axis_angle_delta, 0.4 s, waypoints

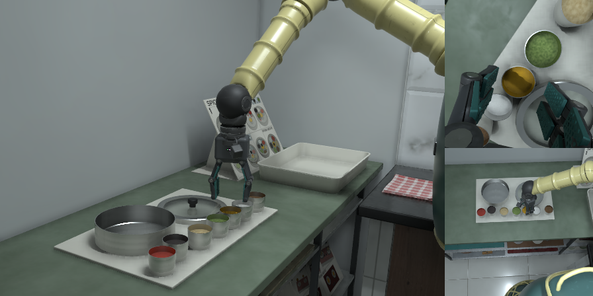R 657 -9 101, -1 0 -100, 97 25 -1, 67. Base. Camera 207 1082 498, 39 -89 -23, -91 -41 4

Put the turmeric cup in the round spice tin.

position: -0.1 0.0 -4.0
base: 0.0 0.0 0.0
